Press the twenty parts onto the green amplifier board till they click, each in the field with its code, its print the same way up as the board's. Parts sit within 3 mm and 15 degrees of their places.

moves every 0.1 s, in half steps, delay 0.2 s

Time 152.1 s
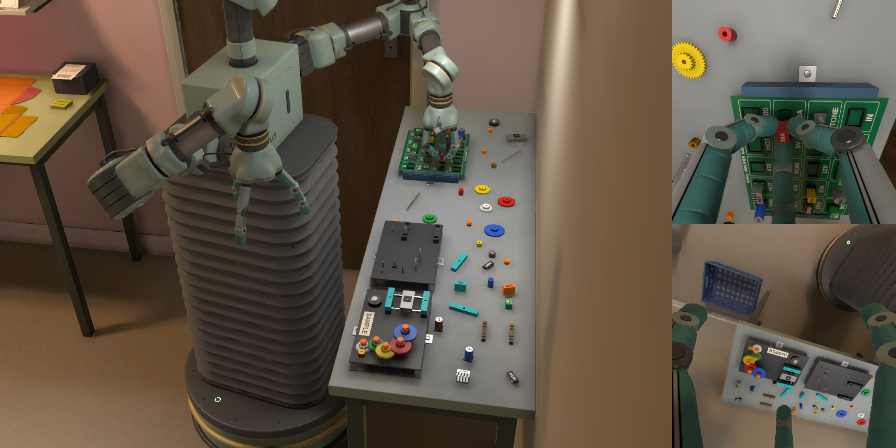C536 R458712548500600500538500592142t500418647i571541647m429541647e398689539 L561777700504600497404503471011t500512647i512493647m489493646e543705769

L498502502
L498498502
hold
hold
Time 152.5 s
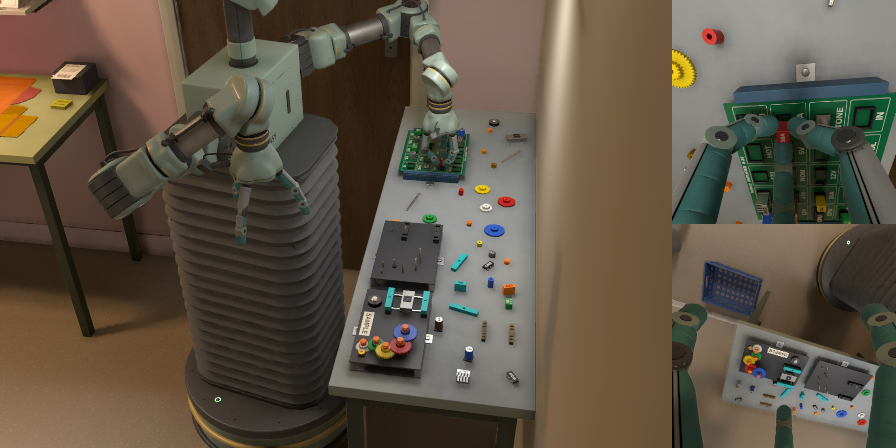C536 R458712548500600500538500592142t500418647i571541647m429541647e398689539 L561780700504600497403504477011t500512647i512493647m488493646e544706769

Lt500495498i493505496m504502499
hold
L498502502496494502500
L500504502492488502500m505502498
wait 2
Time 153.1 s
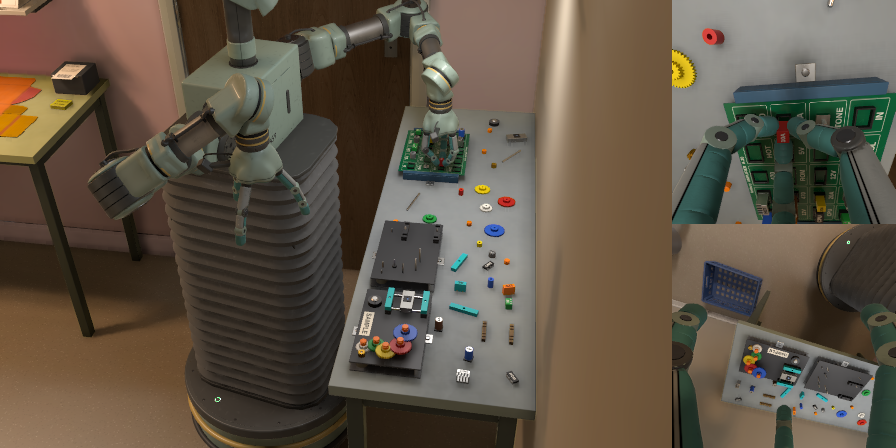C536 R458712548500600500538500592142t500418647i571541647m429541647e398689539 L561780700504600497403503475011t500512647i512493647m488493646e543707770

hold
hold
L498500502502498502500
L498502502506498502500
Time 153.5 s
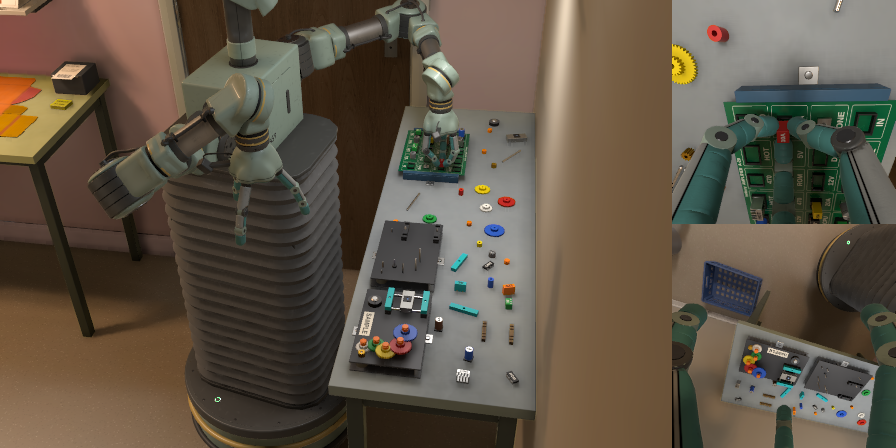C536 R458712548500600500538500592142t500418647i571541647m429541647e398689539 L561781700504600494404502471011t500512647i512493647m488493646e543708771

L498506502
L498506500504500502500
L498506500
L498506502
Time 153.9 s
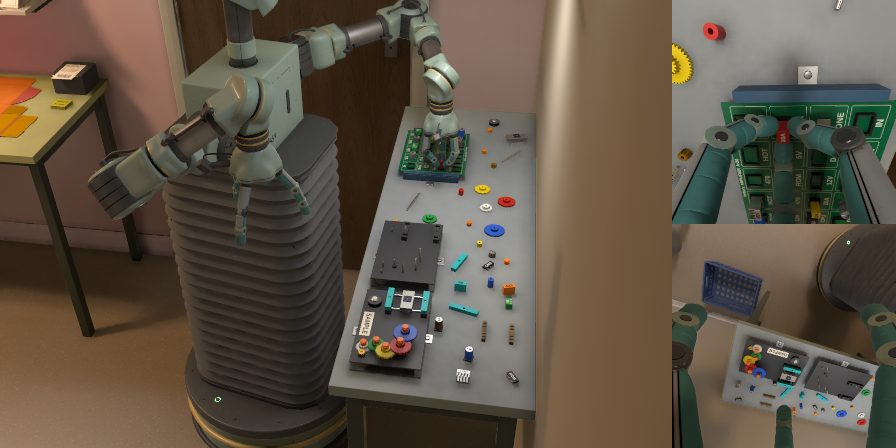C536 R458712548500600500538500592142t500418647i571541647m429541647e398689539 L561781700503600497404502470011t500512647i512493647m488493646e543708769

hold
Li495505497m503502498
hold
hold
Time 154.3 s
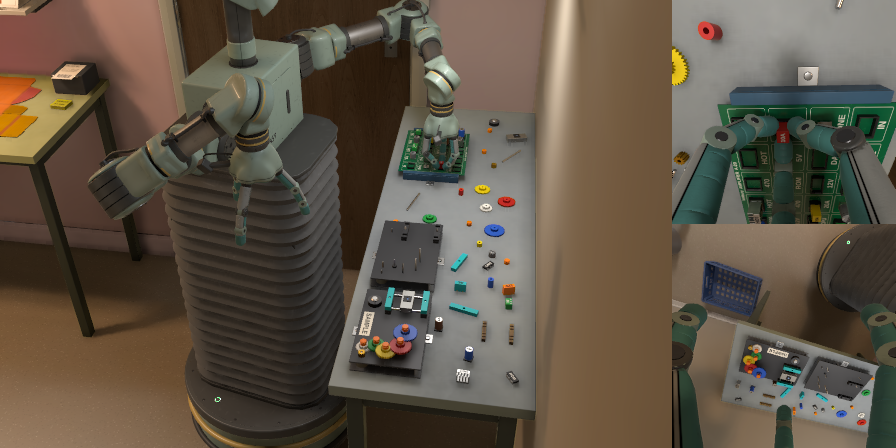C536 R458712548500600500538500592142t500418647i571541647m429541647e398689539 L561782700502600497404501471011t500512647i512493647m488493646e544708769

Lt500498499i497502499m502501500
Lt500501500i499500500m501500500
Lt500502500i501499500m499499500
Lt500503500i502499500m498498500
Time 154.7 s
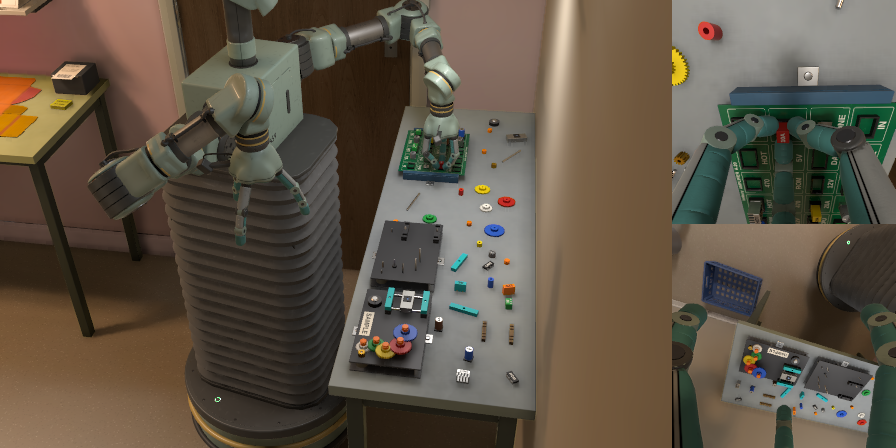C536 R458712548500600500538500592142t500418647i571541647m429541647e398689539 L561782700502600497404501471012t500513647i512492647m488493646e544708769

Lt500504500i503498500m496498500
Lt500503500
Lt500503500i502500500m499500500
Lt500501500
L498492500i500501499
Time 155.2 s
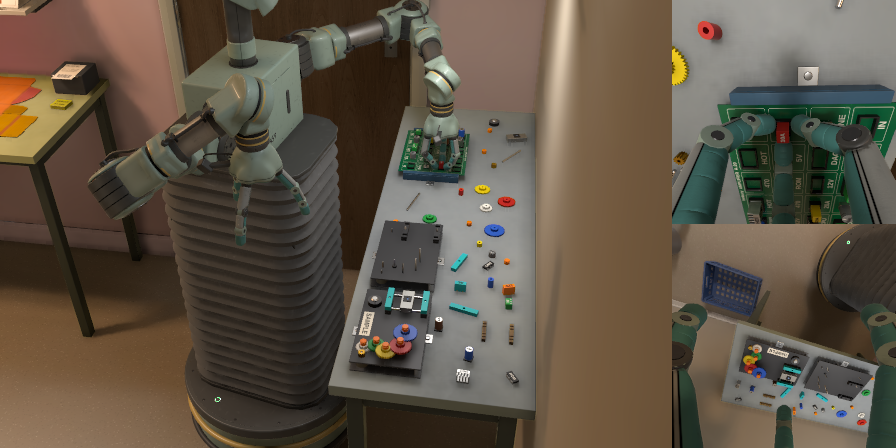C536 R458712548500600500538500592142t500418647i571541647m429541647e398689539 L561783700502600497404501471019t500517647i515491647m485491646e544708769

L498482502
L500474500t500497499i496502499m502501499
L500470502t500494497i492504497m506504497
L500474502t500494499i496502500m504502500
L500478502502500500500t500496501i497502501
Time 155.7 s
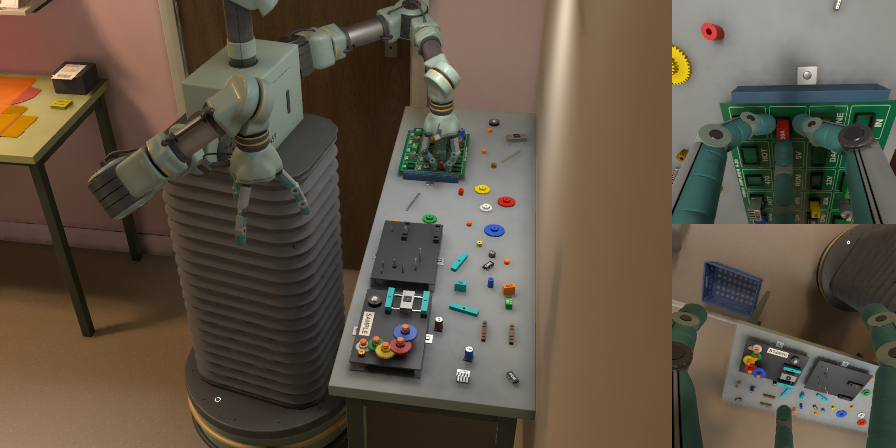C536 R458712548500600500538500592142t500418647i571541647m429541647e398689539 L561780700502600497404501471017t500517647i514492646m486492646e544707769

L498486502502500502500i499501502m501501502
L500490500504500502500t500497501i497502501m503502501
L500496502504500504500t500495500i495503500m504503500
L500500500t500494500i495503500m505503500
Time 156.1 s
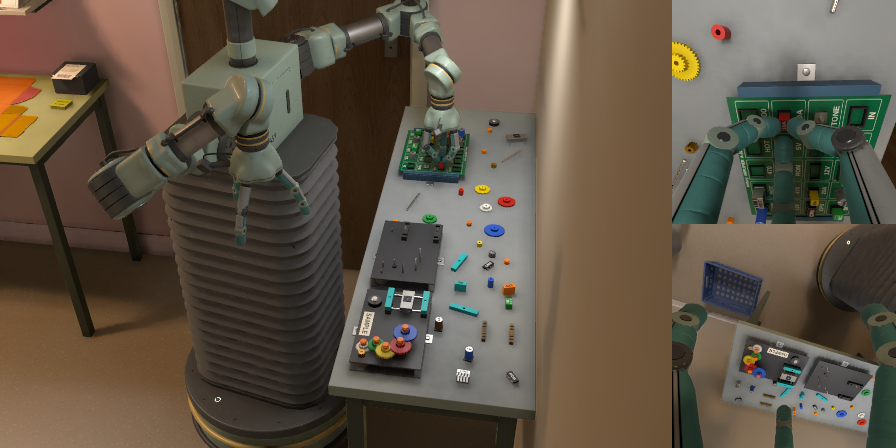C536 R458712548500600500538500592142t500418647i571541647m429541647e398689539 L561777700502600497404501471009t500512647i510494647m489493646e544705769

L500504502502500502500t500494500i495503500m505503500
L498508502t500498499i497502498m502501499
L498512502t500494497i493504496m506504496
L498516502i493504496m506504497
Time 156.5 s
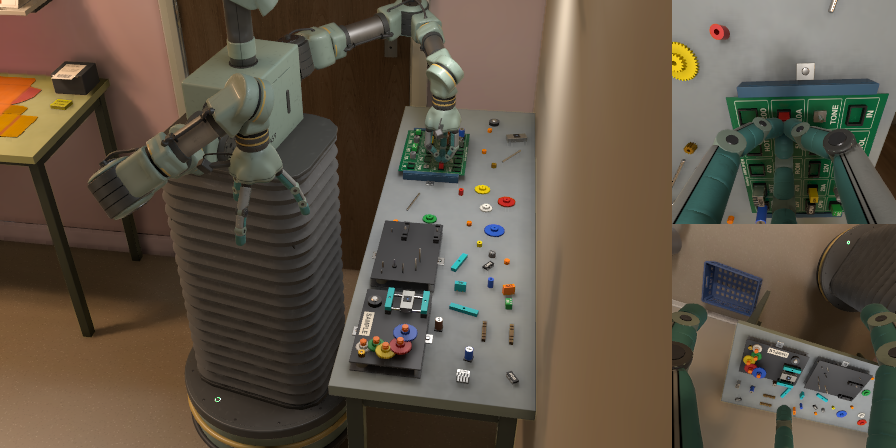C536 R458712548500600500538500592142t500418647i571541647m429541647e398689539 L561777700500600499404500471000t500508648i507496648m493496648e544705768

L498518502i492504497m507504497
L498524502t500494497i493504497
L498532504
L500536506502500502500
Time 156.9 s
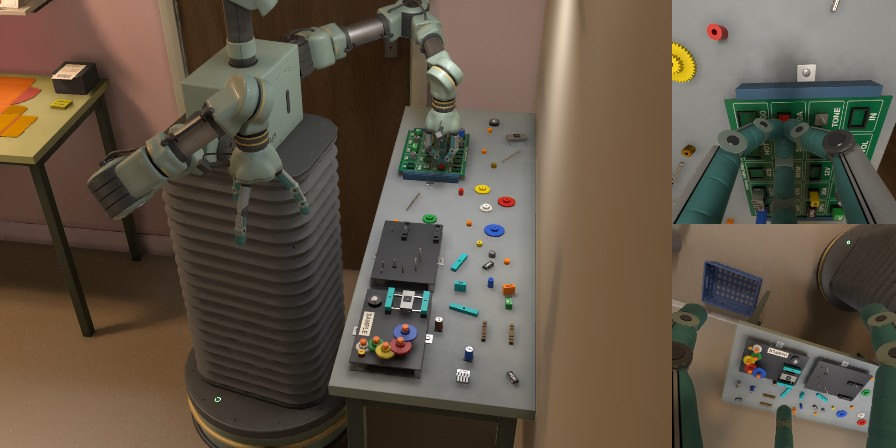C536 R458712548500600500538500592142t500418647i571541647m429541647e398689539 L561778700500600499404500471000t500507647i506497647m494497647e544706767

L500538508t500492496i492504496m507503497
Lt500490496i491504496m509503496
hold
hold
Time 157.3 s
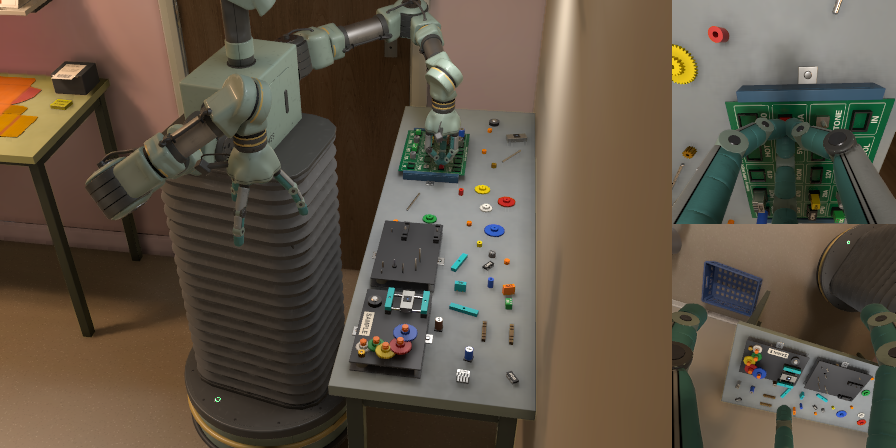C536 R457712548500600500538500592142t500418647i571541647m429541647e398689539 L561779699501600499404501471000t500508648i505498646m494498646e545706767

L498514508
L498492508
L498468508t500496497i497501498m503500498
L498444506t500507498i506496499m494496499
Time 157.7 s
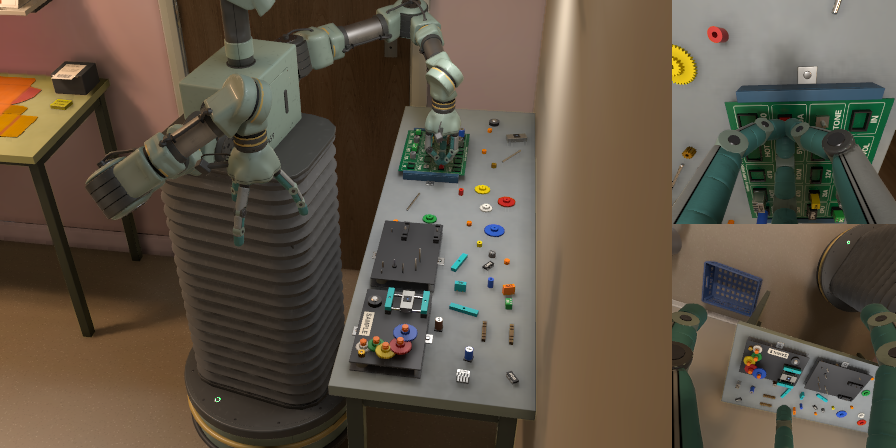C536 R458712548500600500538500592142t500418647i571541647m429541647e399689539 L561779699500600500404500471000t500508648i505498647m494497646e545706767

L496416502t500514499i512493499m488493499
L494402502t500514500i512493500
L496404502t500509500m491495501
L498418502
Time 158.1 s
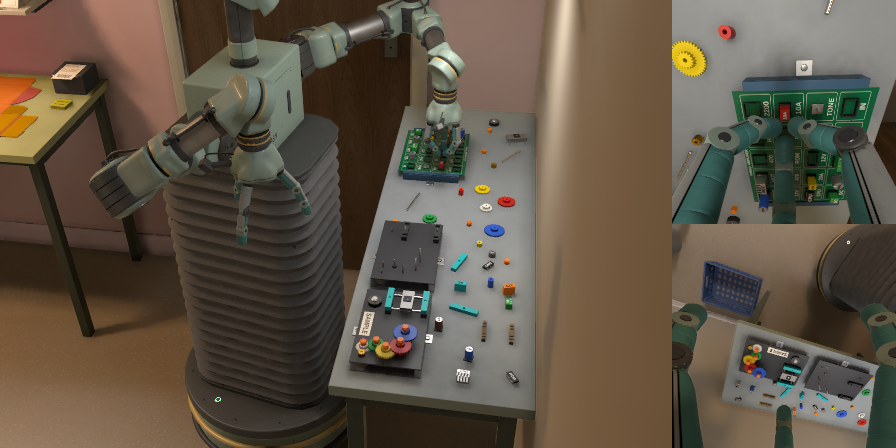C536 R458712548500600500538500592142t500418647i571541647m429541647e398689539 L561770700500600500404500471014t500516647i512493646m487493645e544703768

L500446502
hold
hold
hold
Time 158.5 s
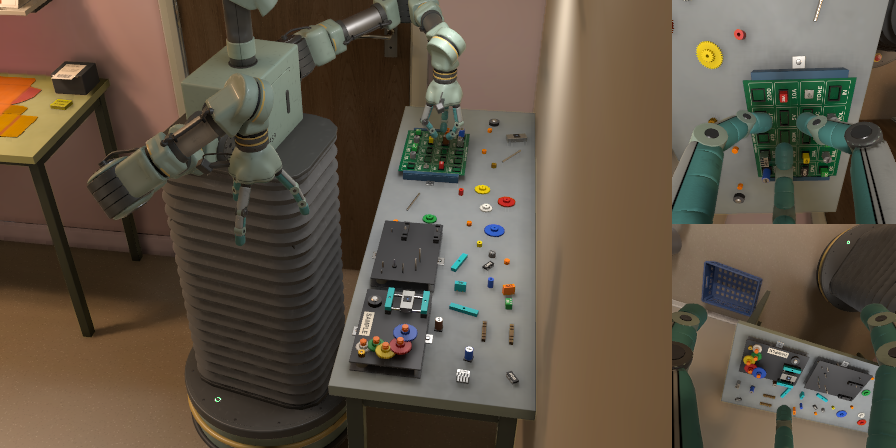C536 R458712548500600500538500592142t500418647i571541647m429541647e398689539 L561758700500600500404500471027t500522646i518489647m481489646e543696768

hold
B501498500
B503492500
B505482500
B508472500
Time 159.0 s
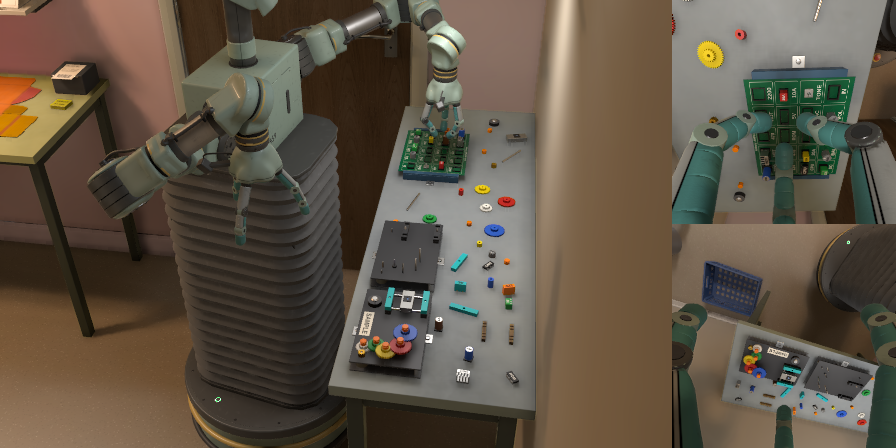C536 R458712548500600500538500592142t500418647i571541647m429541647e398689539 L561758700500600500404500471028t500522646i519489647m481489646e542695768

B511462500
B514454500
B516447500
B518441500
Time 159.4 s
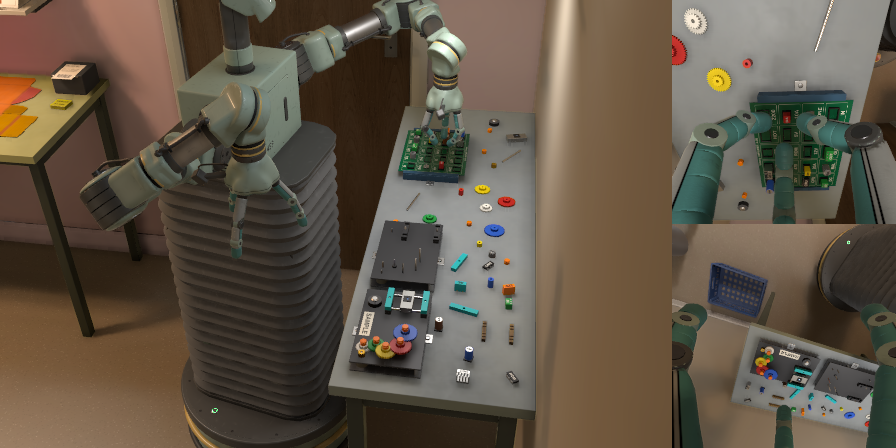C536 R457712535500600500538500592142t500418647i571541647m429541647e397689528 L560758687500600500404499471028t500522646i519489647m481489646e542695757

B520436500
B521433500
B521432500
B521431500
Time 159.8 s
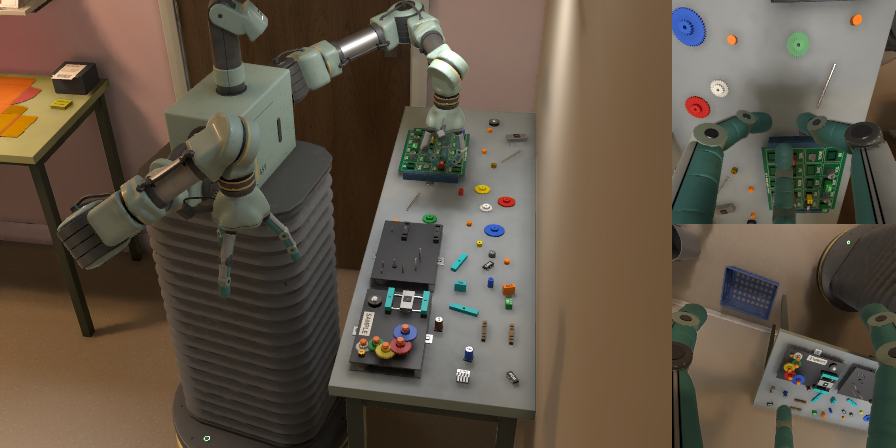C536 R454712506500600500538500592142t500418647i571541647m429541647e394689496 L557758658500600500404499471028t500522646i519489647m481489646e538695725

B520432500
B520435500
B518440500
B517445500
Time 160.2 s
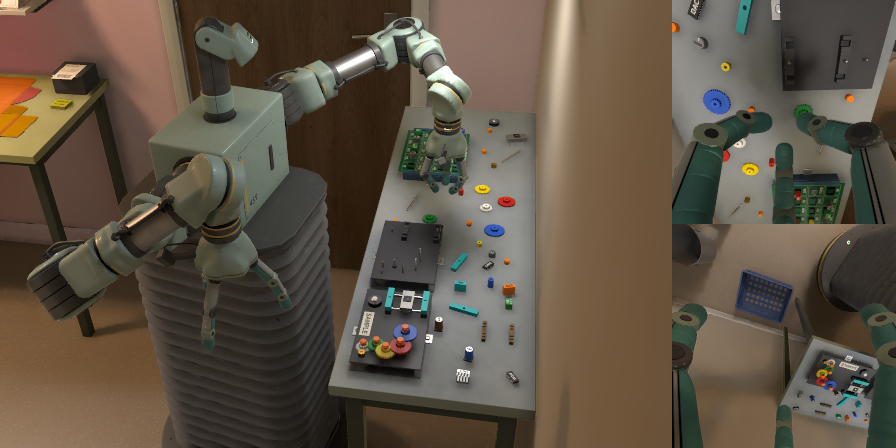C536 R452712480500600500538500592142t500418647i571541647m429541647e392689474 L554758632500600500404500471028t500522646i519489647m481489646e536695703

B515451500
B513459500
B510468499
B507477499
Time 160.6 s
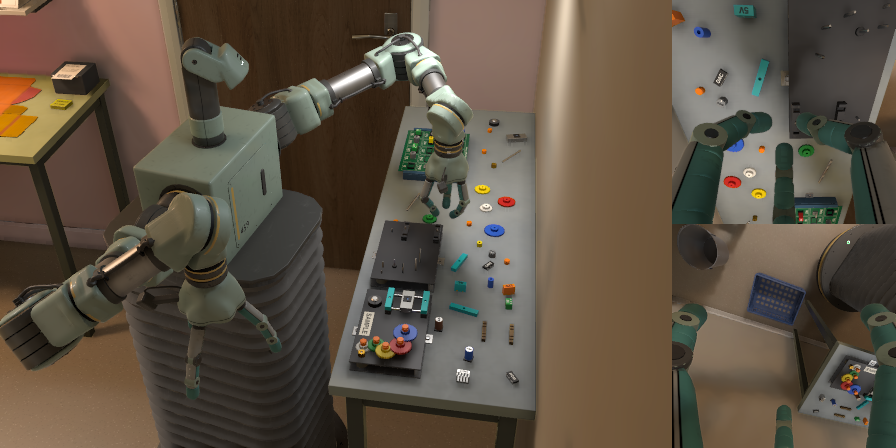C536 R449712454500600500538500592142t500418647i571541647m429541647e390689446 L552758607500600500404500471028t500522646i519489647m481489646e533695676

B504487500
hold
hold
hold
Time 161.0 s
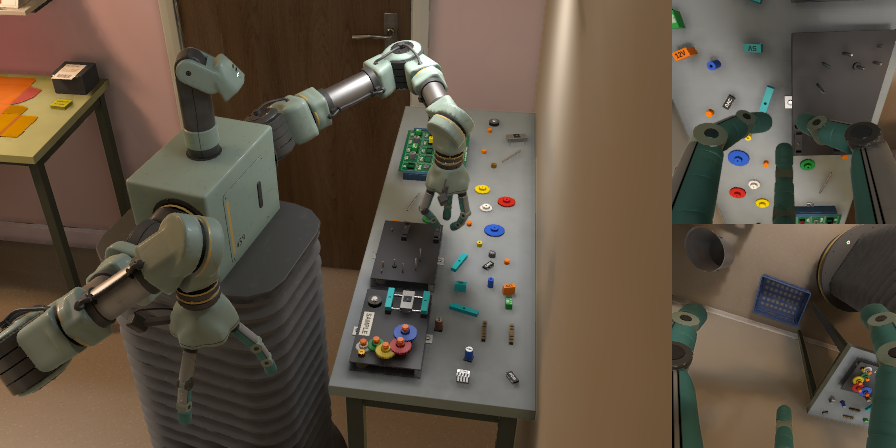C536 R448712448500600500538500592142t500418647i571541647m429541647e389688440 L551758600500600500404500471028t500522646i519489647m481489646e533695669

hold
hold
hold
hold
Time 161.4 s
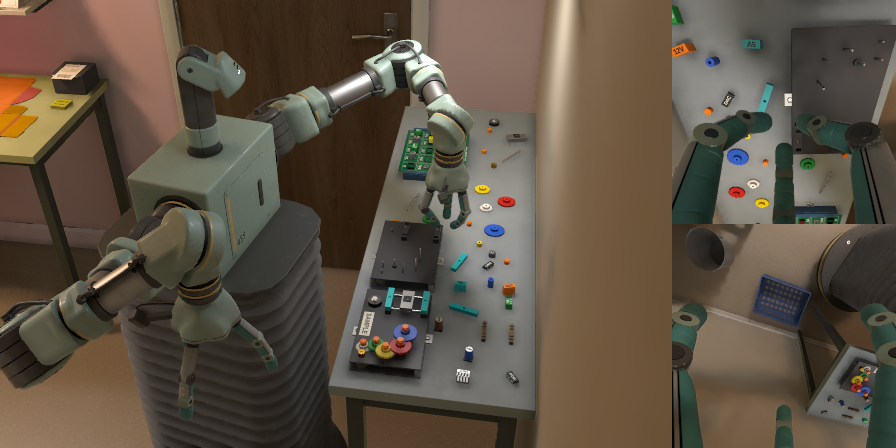C536 R449712449500600500538500592142t500418647i571541647m429541647e389689440 L552758601500600500404500471028t500522646i519489647m481489646e533695669

L498498502
hold
hold
hold
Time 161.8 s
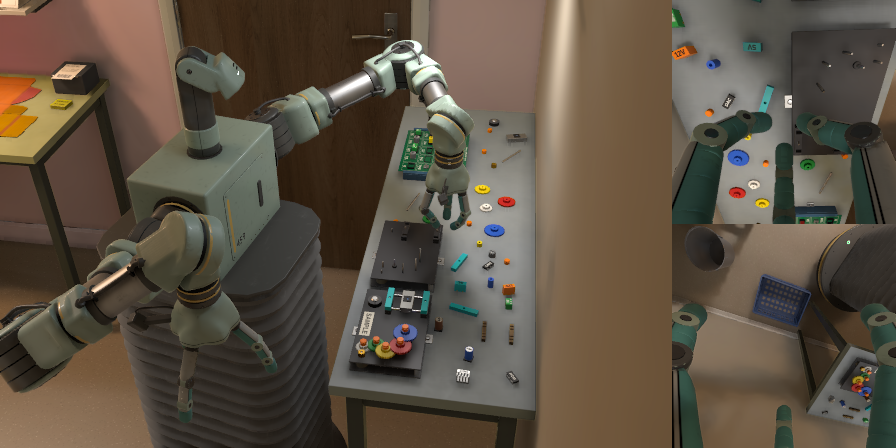C536 R449712448500600500538500592142t500418647i571541647m429541647e389689440 L552758600500600500404500471028t500522646i519489647m481489646e533695668

hold
L514502501500492500500i499500500
L532510500500484500500t500497499i495503498m504502499
L558528498500472500500t500501500i499501500m500499500
L576546497500466500500t500497499i496503498m504502498
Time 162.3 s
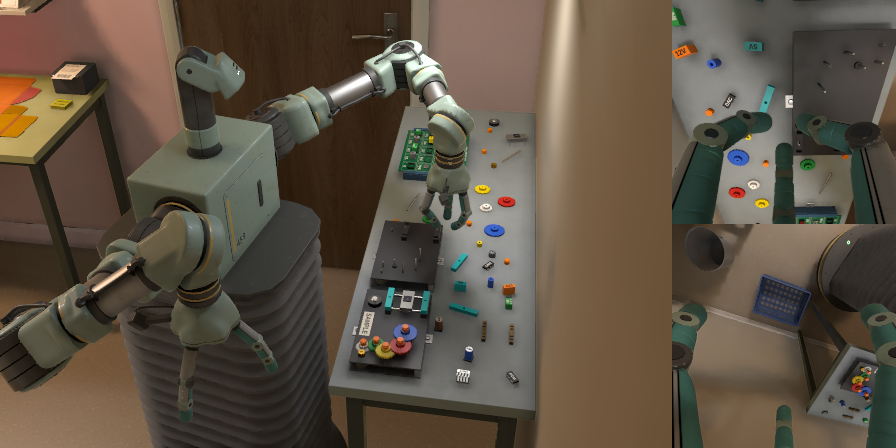C536 R449712448500600500538500592142t500418647i571541647m429541647e389689440 L553758600500600500405500469027t500522646i518489647m481489646e533695668

L586560495500460498500t500500501i502499501m499500501
L586564497500460498500m499500501
L578562497500462498500
L564556498500468498500
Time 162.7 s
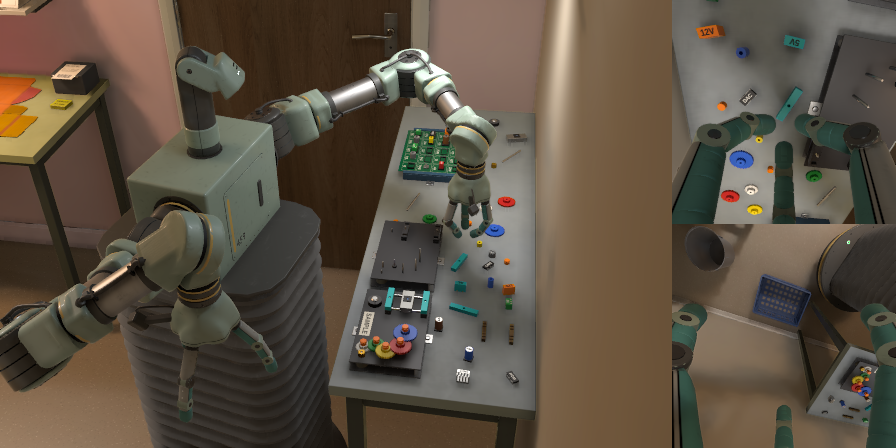C536 R449712448500600500538500592142t500418647i571541647m429541647e389689440 L567767599499600500414500449024t500520647i517491646m482490646e537700663

L544550499500476498500
L524542499500482498500
L510528501
hold
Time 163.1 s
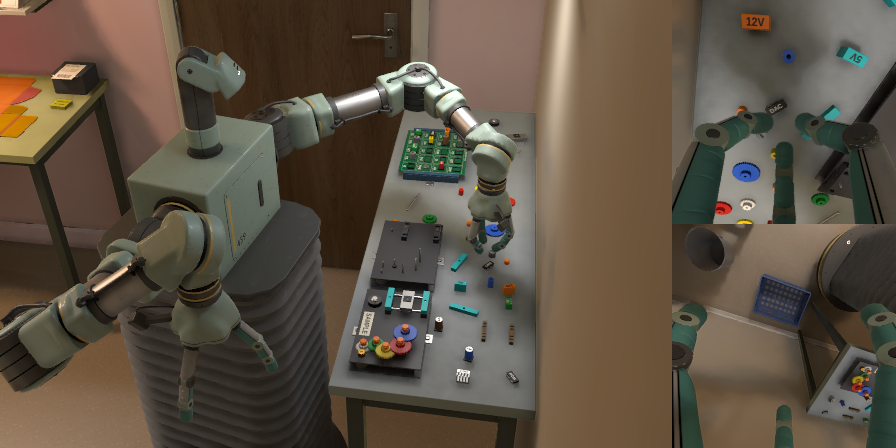C536 R449712448500600500538500592142t500418647i571541647m429541647e389689440 L575775599500600500423500437025t500521647i518490647m482490647e539705659

hold
hold
hold
L498512502
L498526502498500500500
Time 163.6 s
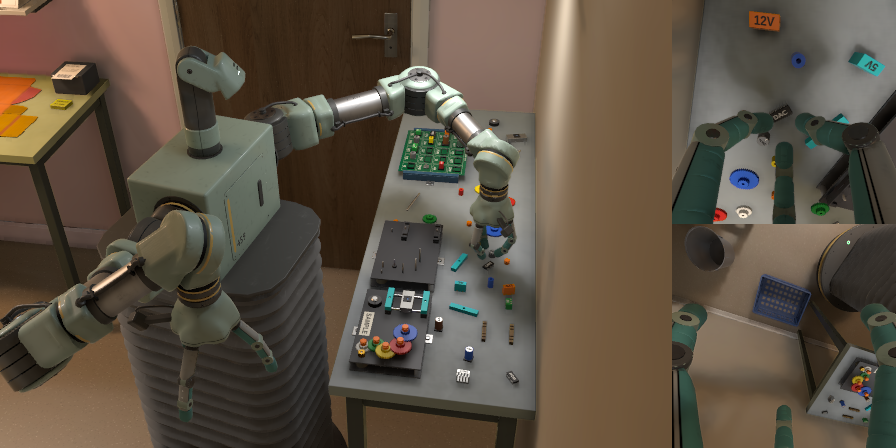C536 R449712449500600500538500592142t500418647i571541647m429541647e389689440 L576778599500600500425500434025t500521647i518490647m482490647e540707658

L496538502
L496540502
L498536502
L498528502
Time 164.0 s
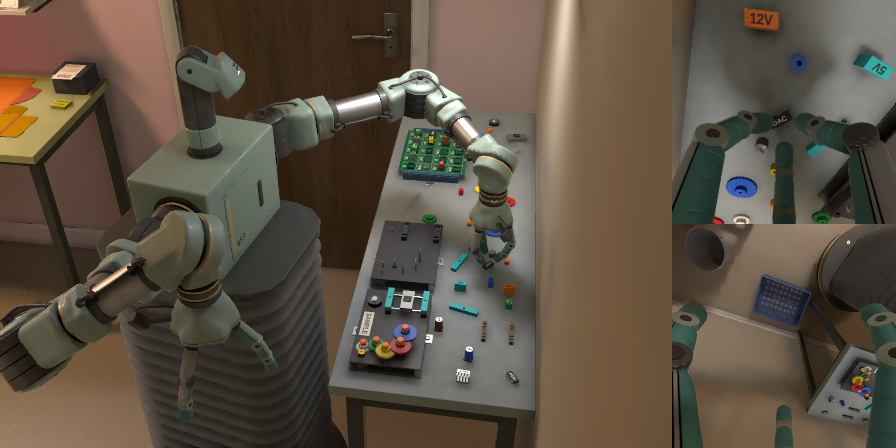C536 R449712448500600500538500592142t500418647i571541647m429541647e389689440 L576783599500600500425500434025t500521647i518490647m482490647e540710658

L498522502
L498518502
hold
hold
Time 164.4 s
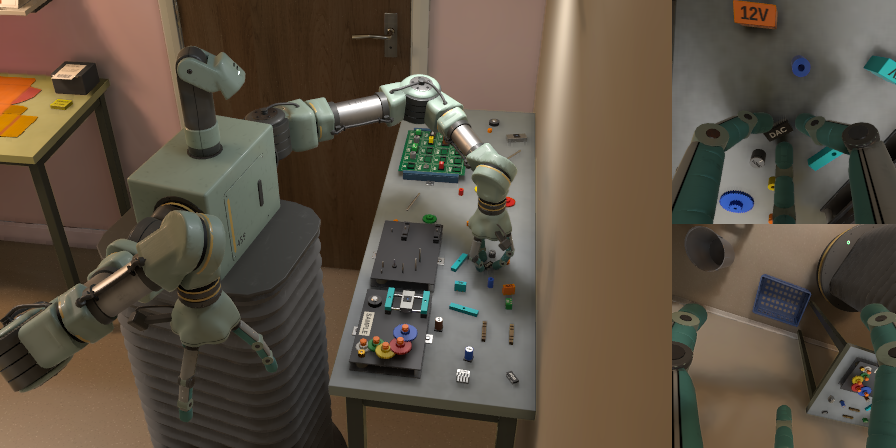C536 R449712448500600500538500592142t500418647i571541647m429541647e389689440 L576788599500600500425500434025t500521647i518490647m482490647e540712658

hold
Lt500495500i496502500m504502500
Li495503500m505502500
Lt500494500
Lt500494500i495503500m505503500
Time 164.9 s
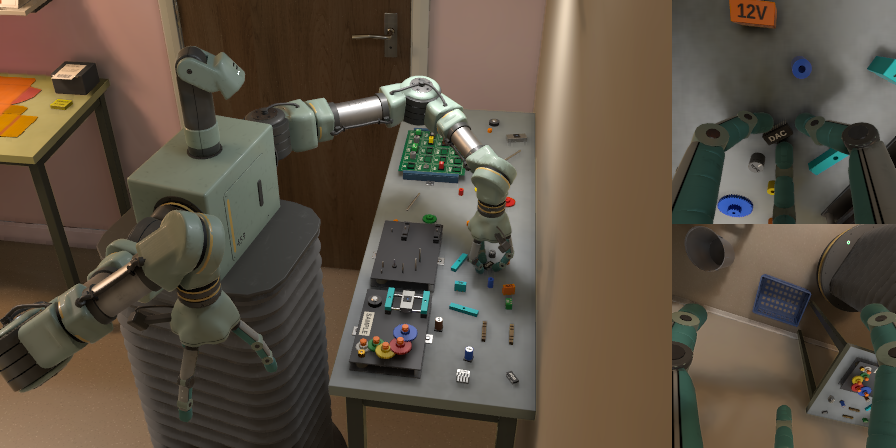C536 R449712448500600500538500592142t500418647i571541647m429541647e389689440 L576789599500600500425500434024t500520647i517490647m482490647e540713658

Lt500494500i495503500m505503500
Lt500498499i498501499m501501499
Lt500496498i494503497m505503497
Lt500495496i492505495m508504495
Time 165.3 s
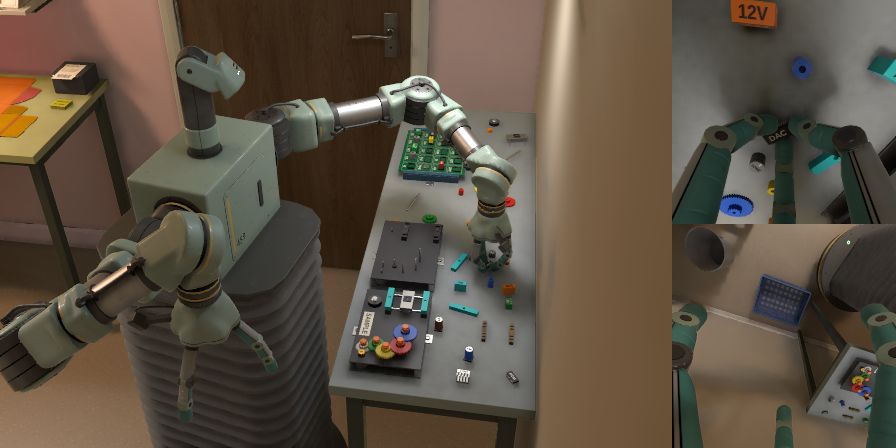C536 R449712448500600500538500592142t500418647i571541647m429541647e389689440 L576788599500600500425500434014t500513648i513493648m486492648e540713658

hold
L498492502i493504496
L498480502
L498468502
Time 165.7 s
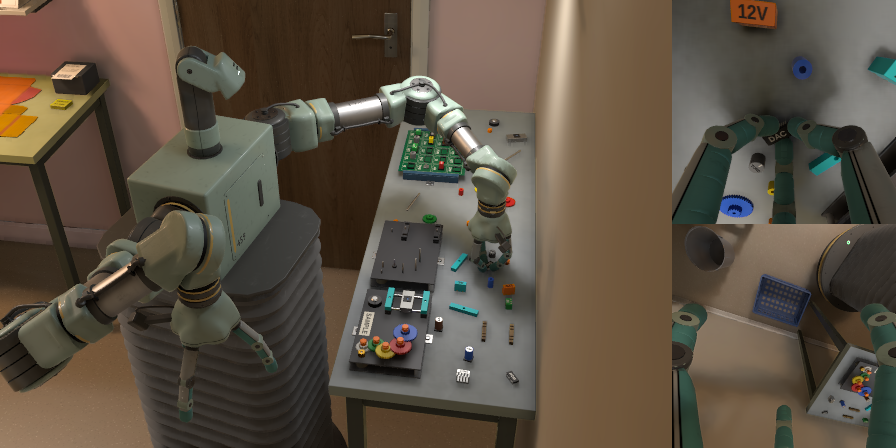C536 R449712448500600500538500592142t500418647i571541647m429541647e389689440 L576789598500600500425500434012t500513646i512493647m487493646e540713658

L500460502
L498468502
hold
L498492502
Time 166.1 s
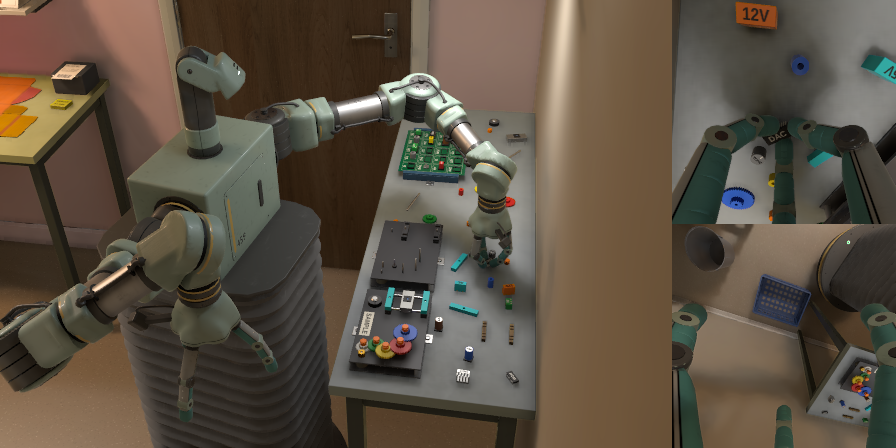C536 R449712449500600500538500592142t500418647i571541647m429541647e389689440 L576785599500600500425500434012t500513646i512493646m487493646e540711658

hold
hold
L495484518500494500500
L492470540500490500500
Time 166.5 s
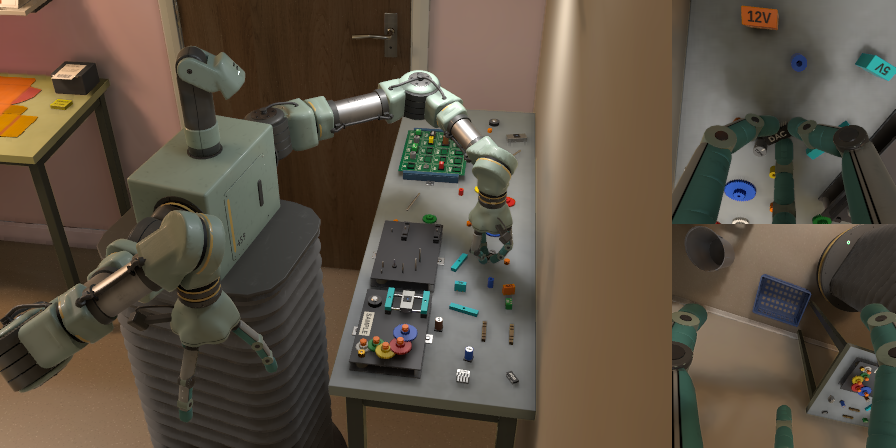C536 R449712448500600500538500592142t500418647i571541647m429541647e389689440 L576783599500600500425500434012t500513646i512493646m487493646e540710658

L483466575500484500500
L477472607500482500500
L472480629500478500500
L471484639500476500500
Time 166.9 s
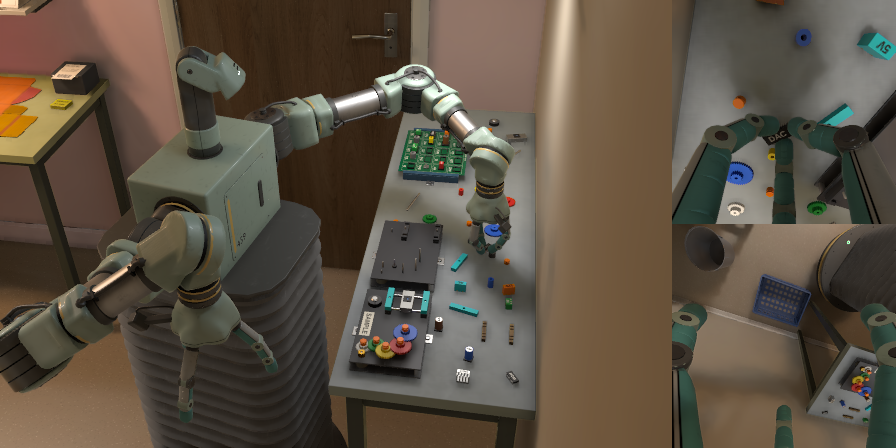C536 R449712448500600500538500592142t500418647i571541647m429541647e389689440 L575779606500600500429500430012t500513646i512493646m487493646e538708663

L471486643500476502500
L469486642500476502500t500496498i492503496
L469488642500476502500
L469486642500476500500
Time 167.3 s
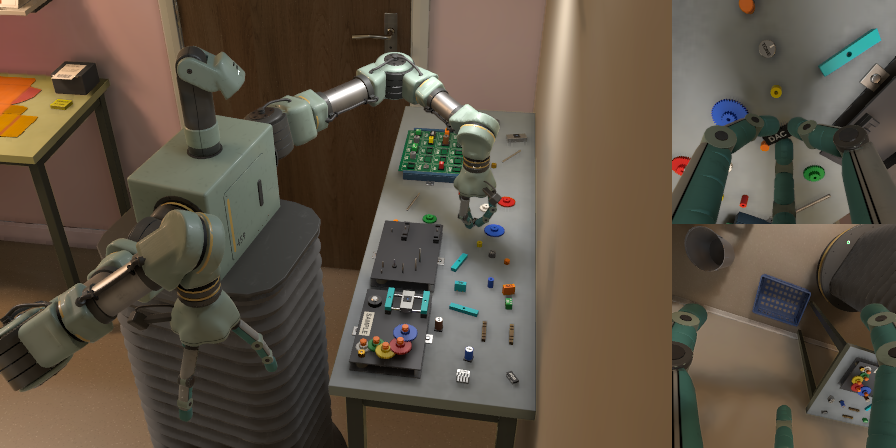C536 R449712449500600500538500592142t500418647i571541647m429541647e389689440 L570777628500600499438500421012t500513646i512493646m487493646e527707680

L469486642502476500500
L469486642502478500500
L469486642502478500500
L469488642502476500500
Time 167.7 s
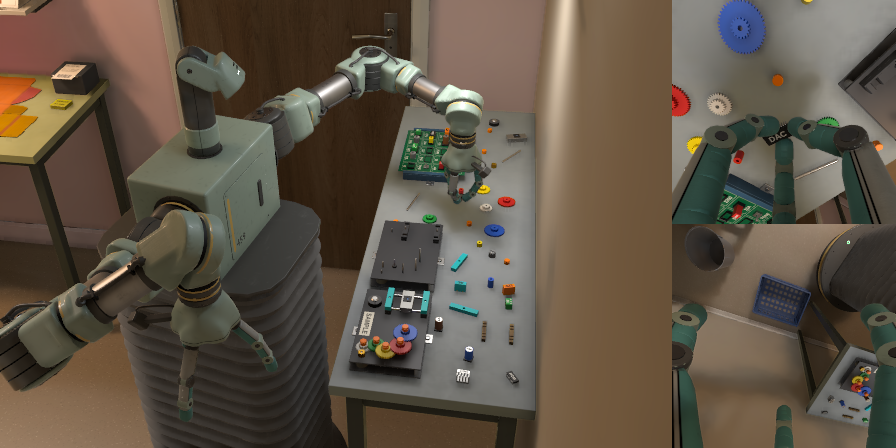C536 R449712449500600500538500592142t500418647i571541647m429541647e389689440 L566775651500600499450499414012t500513646i512493646m487493646e513709695

L469486642502476500500
L469486642500476500500
L469486642500476500500
L471486643502476500500
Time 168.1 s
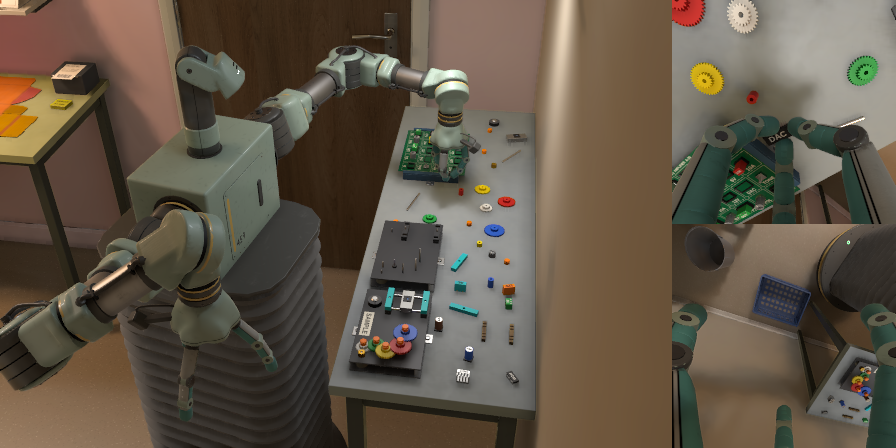C536 R449712449500600500538500592142t500418647i571541647m429541647e389689440 L561773675500600500462500408012t500513646i512493646m487493646e499712705

L472488637502476500500
L472492629502478500500e459514514
L475506607502480500500e469516510
L481522583502484500500
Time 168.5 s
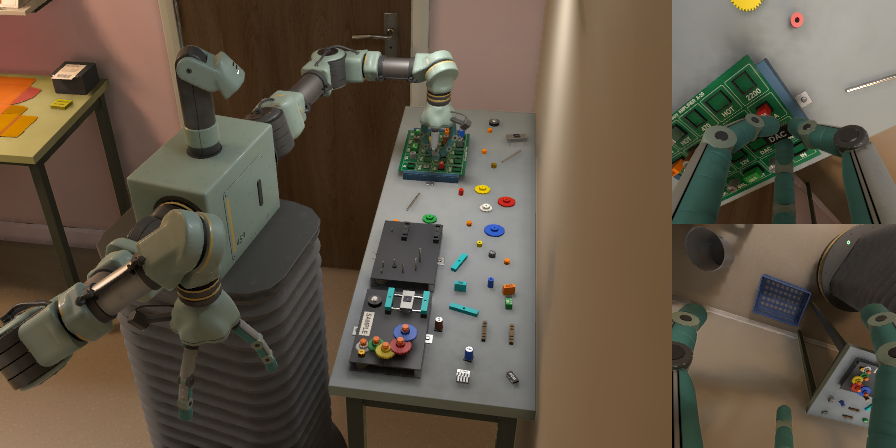C536 R449712449500600500538500592142t500418647i571541647m429541647e389689440 L557771698500600500475500403012t500513646i512493646m487493646e488715710

L487534549
L493536524500494500500
L496526506
hold
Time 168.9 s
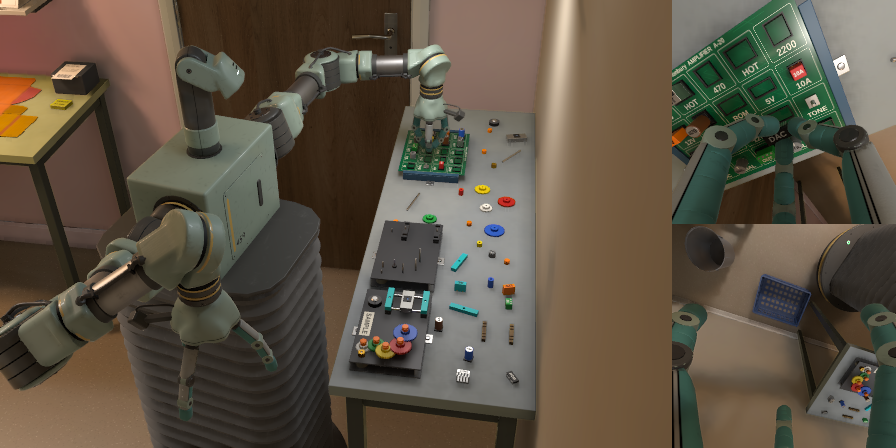C536 R449712449500600500538500592142t500418647i571541647m429541647e389689440 L554775711500600500483500401012t500513646i512493646m487493646e484717711

L498502500
hold
hold
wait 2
L498496498
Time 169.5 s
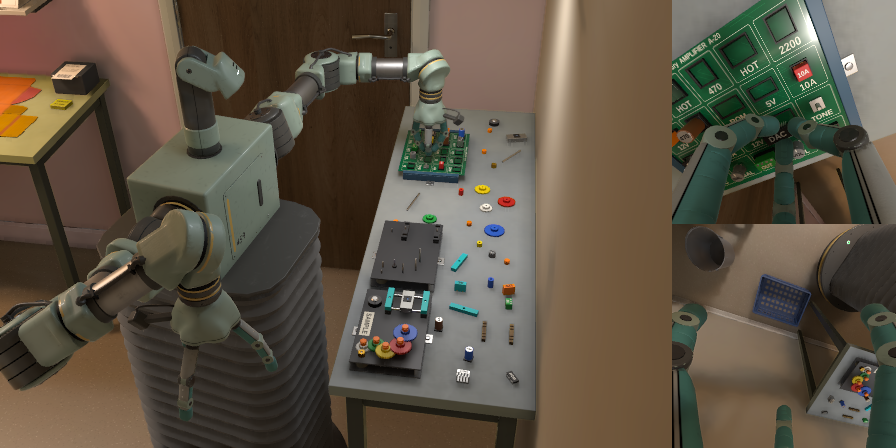C536 R449712449500600500538500592142t500418647i571541647m429541647e389689440 L554778712500600500484500401012t500513646i512493646m487493646e483718711

L498496496
Lt500496499m509503496
hold
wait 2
L498502500
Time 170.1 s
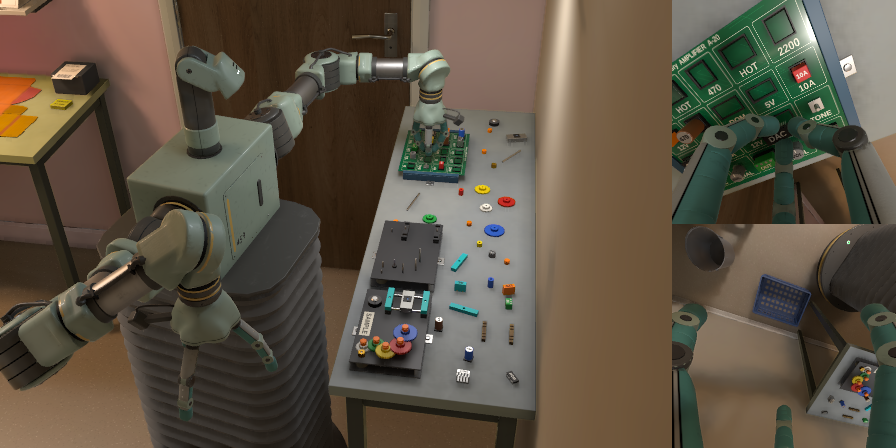C536 R449712449500600500538500592142t500418647i571541647m429541647e389689440 L554778711500600500484500401012t500513646i512493646m487493646e483718711

L496506500
L496510500502502500500
L496510500
L496510498500504500500
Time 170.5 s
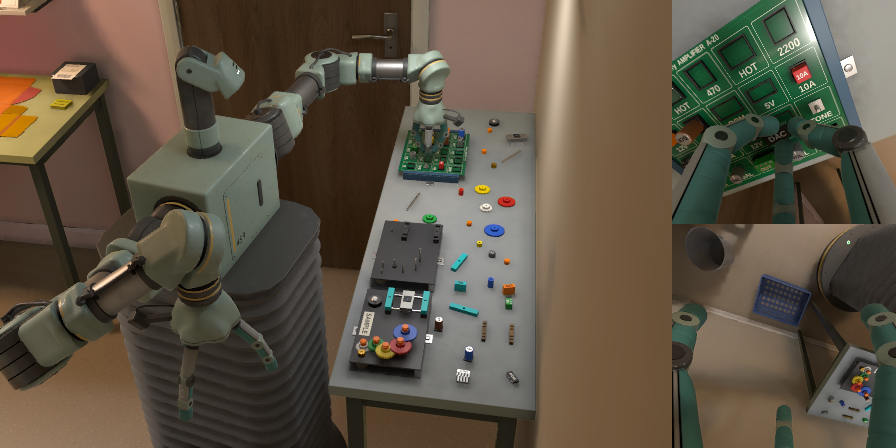C536 R449712449500600500538500592142t500418647i571541647m429541647e389689440 L554778711500600500484500401012t500513646i512493646m487492646e483718711

L496510498
L496510498500504498500
L496510500
L496506500
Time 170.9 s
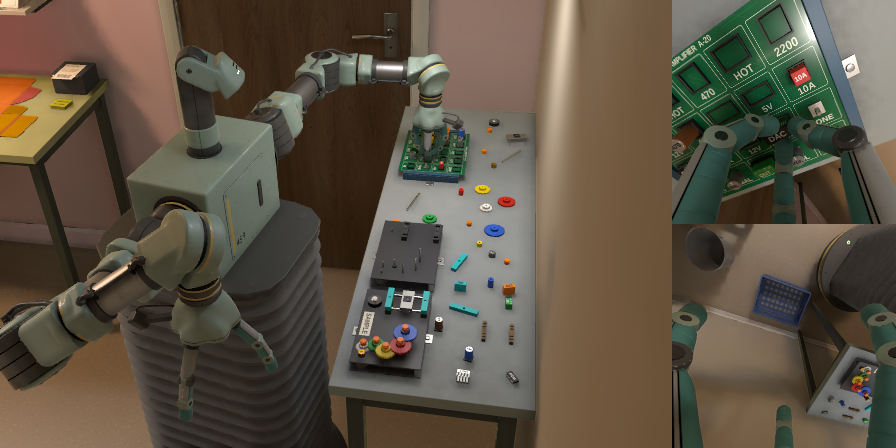C536 R449712449500600500538500592142t500418647i571541647m429541647e389689440 L553781711500600500482500402012t500513646i512493646m487492646e483718711

L496502500
hold
hold
hold
